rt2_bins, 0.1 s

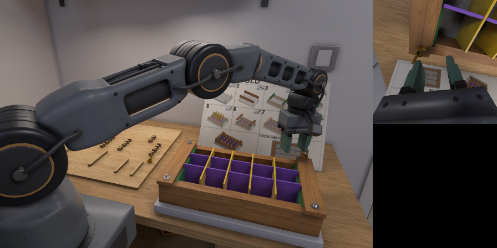R 526 -428 127, 0 0 -100, -41 91 0, 42. Base. Camera -173 -314 463, 88 26 -39, 29 -96 1

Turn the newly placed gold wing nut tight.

0 118 121 128 128 127 132 141 128 128 128
